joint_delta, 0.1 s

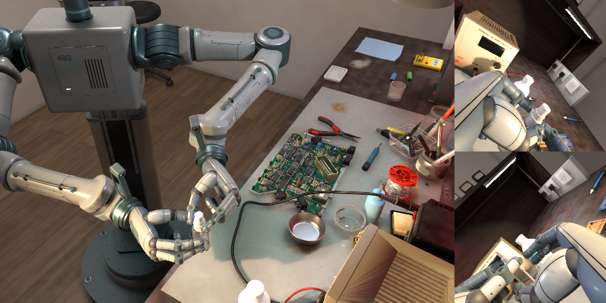R joints 61 4 106 74 -12 16 -28, 605 284 117, 2 100 -2, 100 -2 -2, 38, tips 15 21 122, 24 74 123, 6 74 123, -8 31 77, -18 32 67. L joints 141 87 29 126 -7 47 -21, 603 293 144, 79 -56 -26, -57 -82 4, 2, tips 15 -31 122, 17 -63 122, 7 -33 70, -8 -28 65, -16 -31 57. Torso joints 732. Camera 1054 306 694, -76 6 -65, 7 100 0

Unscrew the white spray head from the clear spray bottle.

R493498503497494496501501t500499500i499501500m500500500r500500501l500501503 L503533501475530389488498t504478492i502521493m500500501r499499498l500501501
